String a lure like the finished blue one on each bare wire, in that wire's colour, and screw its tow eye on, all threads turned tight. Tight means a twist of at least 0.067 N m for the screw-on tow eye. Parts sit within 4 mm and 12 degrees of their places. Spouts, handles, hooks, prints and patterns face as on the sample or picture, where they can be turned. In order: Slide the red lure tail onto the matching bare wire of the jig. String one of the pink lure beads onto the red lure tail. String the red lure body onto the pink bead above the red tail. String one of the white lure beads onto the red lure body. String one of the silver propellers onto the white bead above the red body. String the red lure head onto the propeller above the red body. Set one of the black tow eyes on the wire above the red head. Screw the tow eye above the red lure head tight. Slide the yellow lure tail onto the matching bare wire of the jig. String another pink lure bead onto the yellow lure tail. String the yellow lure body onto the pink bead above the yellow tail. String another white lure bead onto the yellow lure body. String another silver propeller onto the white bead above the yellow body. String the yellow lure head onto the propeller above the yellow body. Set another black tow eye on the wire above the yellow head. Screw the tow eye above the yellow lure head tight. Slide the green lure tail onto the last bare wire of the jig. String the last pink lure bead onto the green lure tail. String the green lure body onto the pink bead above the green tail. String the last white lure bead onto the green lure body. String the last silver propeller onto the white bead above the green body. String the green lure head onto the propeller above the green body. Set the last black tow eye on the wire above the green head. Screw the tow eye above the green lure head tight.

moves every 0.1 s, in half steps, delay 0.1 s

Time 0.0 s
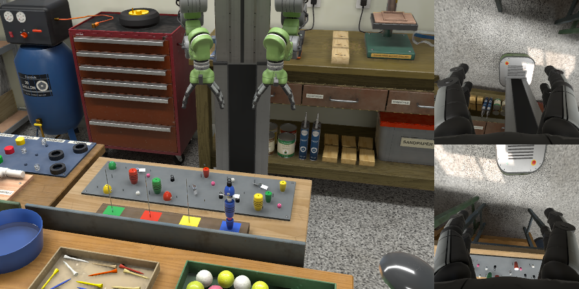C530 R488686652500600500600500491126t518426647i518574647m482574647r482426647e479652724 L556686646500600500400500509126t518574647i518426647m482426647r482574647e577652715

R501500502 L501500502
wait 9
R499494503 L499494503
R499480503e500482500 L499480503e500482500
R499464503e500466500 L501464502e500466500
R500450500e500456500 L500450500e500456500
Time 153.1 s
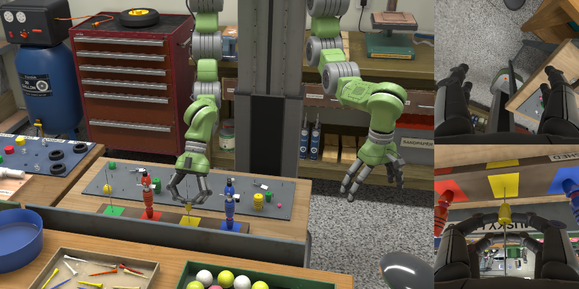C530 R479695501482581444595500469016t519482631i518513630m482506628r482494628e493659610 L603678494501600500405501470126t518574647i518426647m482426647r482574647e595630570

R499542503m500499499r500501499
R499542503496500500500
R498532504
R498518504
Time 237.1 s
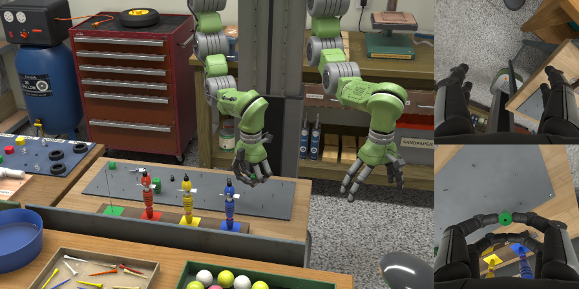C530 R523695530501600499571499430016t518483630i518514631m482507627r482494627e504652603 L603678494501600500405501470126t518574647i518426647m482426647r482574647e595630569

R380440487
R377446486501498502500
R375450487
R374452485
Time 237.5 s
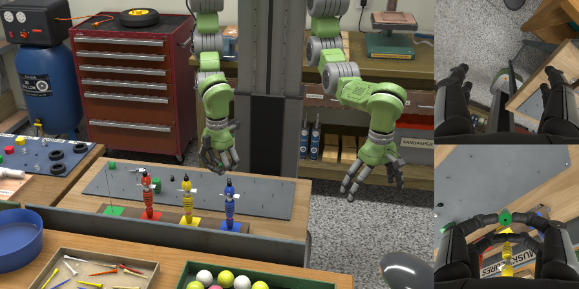C530 R499683527501600499572499430016t518483630i518514631m482507627r482494627e496646600 L603678494501600500405501470126t518574647i518426647m482426647r482574647e595630569

R374454485
R375456487
R373458488501498502500
R374460485
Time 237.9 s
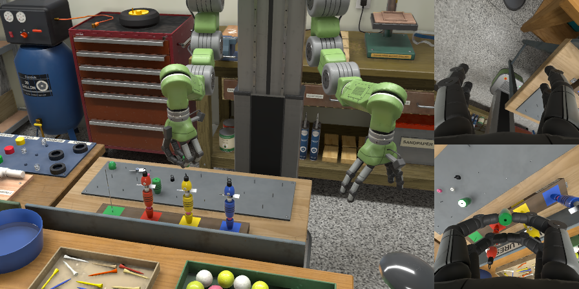C530 R473673523501600500572499430016t518483630i518514631m482507627r482494627e486638595 L603678494501600500405501470126t518574647i518426647m482426647r482574647e595630570

R372464486
R372470486
R373480488
R378490488499498503500t501507498i500489495
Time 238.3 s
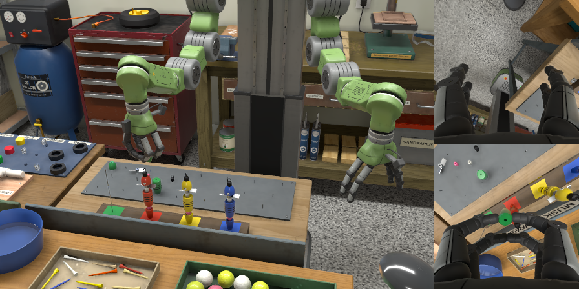C530 R447666520501600501573500431016t518483630i518514631m482507627r482494627e474629587 L603678494501600500405501470126t518574647i518426647m482426647r482574647e595630570

R393500490
R412506490
R439510492
R461512498497500502500t500506497i500490495r500503499
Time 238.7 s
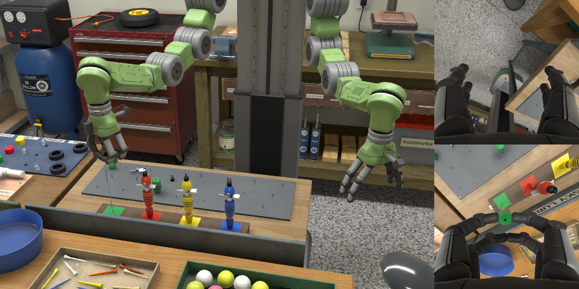C530 R424666517501600501573500432015t519483631i518514631m482507627r482494627e461623581 L603678494501600500405501470126t518574647i518426647m482426647r482574647e595630570

R483512499t500505497m500498500r500502500
R494508501i500491496
R501502502m500499500
Ri500492496r500501499
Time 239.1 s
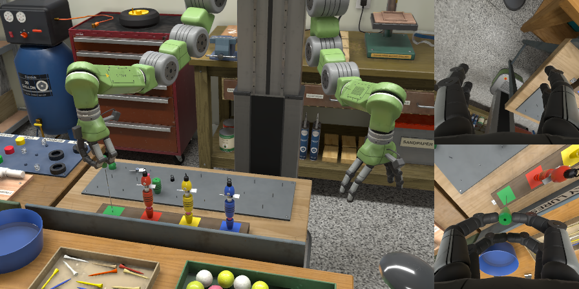C530 R418668516500600500573500432016t519482631i518514631m482507628r482494628e458622581 L603678494501600500405501470126t518574647i518426647m482426647r482574647e595630570

Rt500504497e503460501
Rt500504498m500499500
hold
Rt499507497i500491496m500498499r500503499
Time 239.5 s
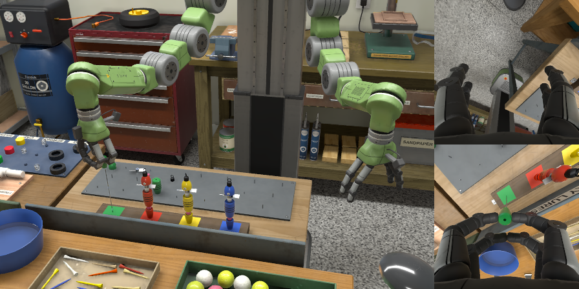C530 R418669516500600500573500432016t519482631i518514631m482507628r482494628e458623581 L603678494501600500405501470126t518574647i518426647m482426647r482574647e595630570

Ri500490495m500497498r500503498
hold
Rt500506497
R504498502
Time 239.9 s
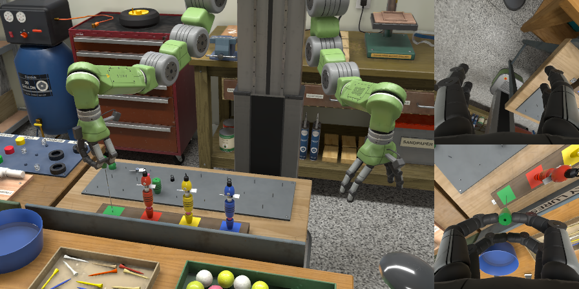C530 R418669516500600500573500432016t518482631i518514631m482507628r482494628e458623581 L603678494501600500405501470126t518574647i518426647m482426647r482574647e595630570

Ri500491496m500498499r500502499
hold
hold
R502500503
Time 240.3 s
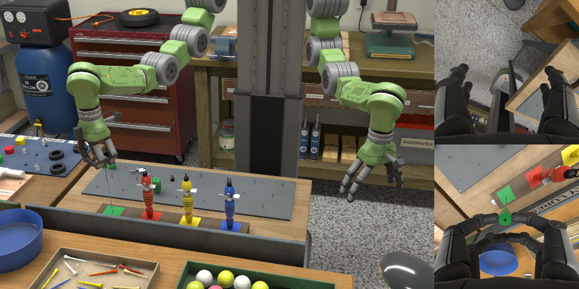C530 R418669516500600500573500432016t518482631i518514631m482507628r482494628e458623581 L603678494501600500405501470126t518574647i518426647m482426647r482574647e595630570

R502504503
R504512502
R504522502
R502532503
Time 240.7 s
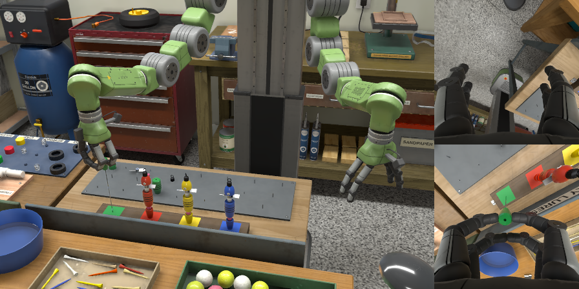C530 R419671516500600500573500432016t518482631i518514631m482507628r482494628e459623581 L603678494501600500405501470126t518574647i518426647m482426647r482574647e595630570

R499536503
R499534503494500506500
R502528503487500513500
R503530505479500520500
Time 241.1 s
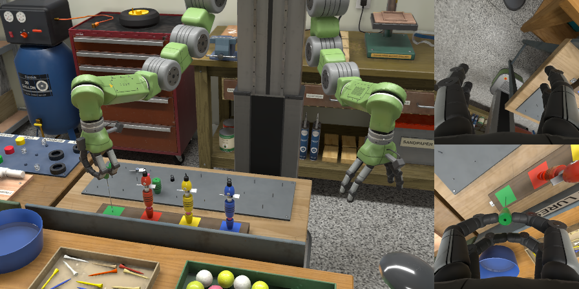C530 R418678516497600497573500432016t518482631i518514631m482507628r482494628e459627582 L603678494501600500405501470126t518574647i518426647m482426647r482574647e595630570

R503532505474500523500
R503536505473500526500
R502536503473500526500
R502538503473500526500
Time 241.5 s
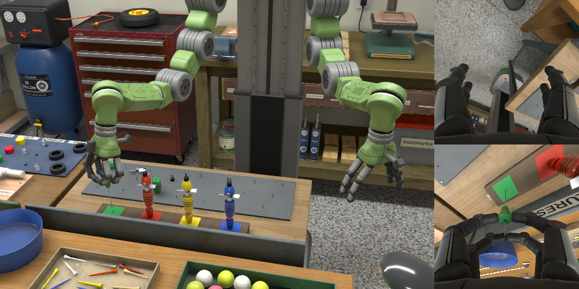C530 R418685516481596480573500432016t518482631i518514631m482507628r482494628e467641592 L603678494501600500405501470126t518574647i518426647m482426647r482574647e595630570

R502538503473500526500
R503536505473500526500
R503534505474500523500
R503530505479500520500
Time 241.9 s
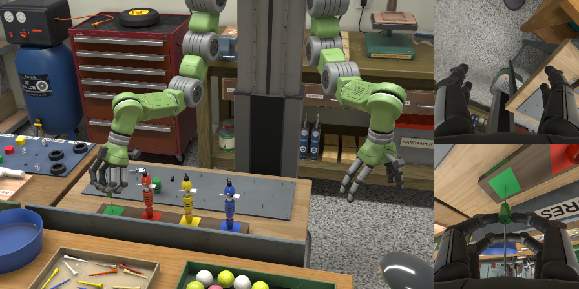C530 R418692516465586463573500432016t518482631i518514631m482507628r482494628e475652604 L603678494501600500405501470126t518574647i518426647m482426647r482574647e595630570

R502526503482500516500t500505498i501492496r500501500
R502534503487500510500i501492496m500499500
R502542503494500506500i501492496
R501542502i501492496
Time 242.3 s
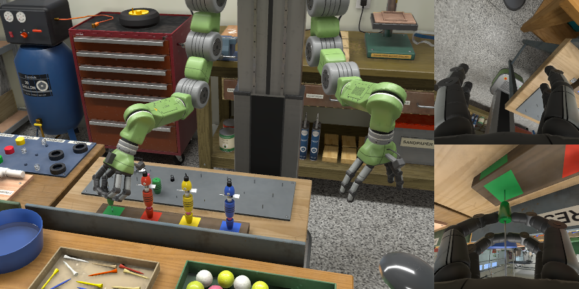C530 R418699516458578454573500432016t518482631i518514631m482507628r482494628e480658612 L603678494501600500405501470126t518574647i518426647m482426647r482574647e595630569

R499532503i501492496
R499518503t500505497m500499499r500501499
Rt500504498i501493497
Ri501493497
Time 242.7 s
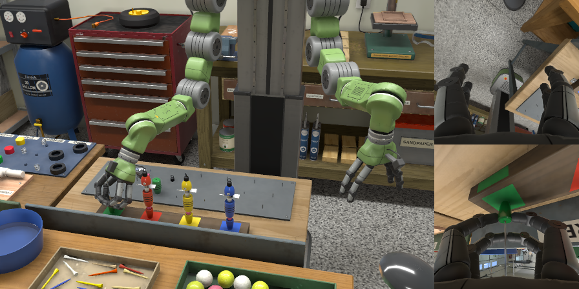C530 R418705516457578454573500432016t518482631i518514631m482507628r482494628e481658613 L603678494501600500405501470126t518574647i518426647m482426647r482574647e595630569

Ri501493497
Rt500506497i501492496m500498499r500502499
Ri501492496
hold
R498498501i501492496
Ri501492496
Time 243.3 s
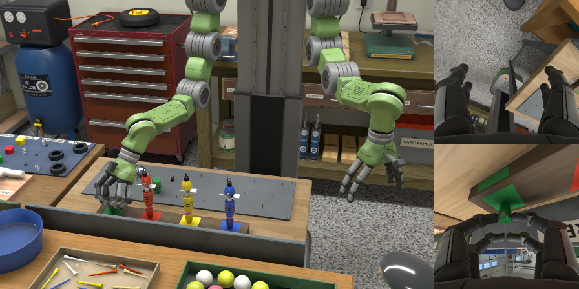C530 R418705516457578454573500432016t518482631i518514631m482507628r482494628e481658613 L603678494501600500405501470126t518574647i518426647m482426647r482574647e595630569

Ri501492496
hold
hold
R500500500t500503499i500496499m500499500r500501500
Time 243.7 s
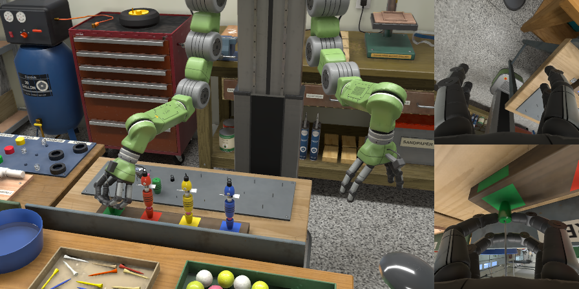C530 R418705516457578454573500432016t518482631i518514631m482507628r482494628e481658613 L603678494501600500405501470126t518574647i518426647m482426647r482574647e595630569

R500502500t500501500i500499500m500499500r500501500
Rt500499500i500501500m500501500r500499500
R499502503t500498500i500501500m500502500r500498500
R499502503t500497499i500502499m500503499r500497499
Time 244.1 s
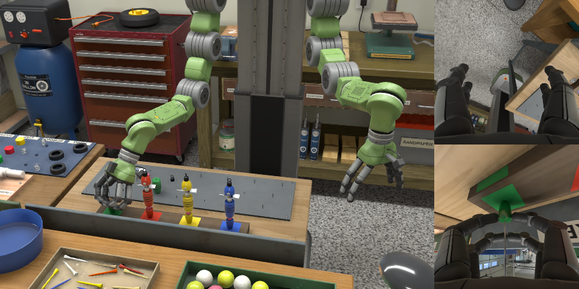C530 R418705515457578454573500432018t518481632i518515631m482508628r482493628e481658613 L603678494501600500405501470126t518574647i518426647m482426647r482574647e595630569

R502500503i500503500m500503500r500497500
R510490513t500494499i500508499m500511501r500488501
R516478523t500497500i500506500m500511502r500488502
R518474526502496496500t500499500m500510502r500489502
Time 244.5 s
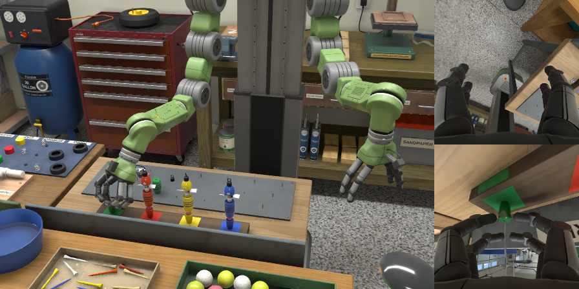C530 R419704517457578454573500432028t518476631i518520631m482514629r482486629e481659614 L603678494501600500405501470126t518574647i518426647m482426647r482574647e595630569

R522478529509492492500t500502500
R527480537517486485500m500503501
R532480549522480482500
R537484564525476480500
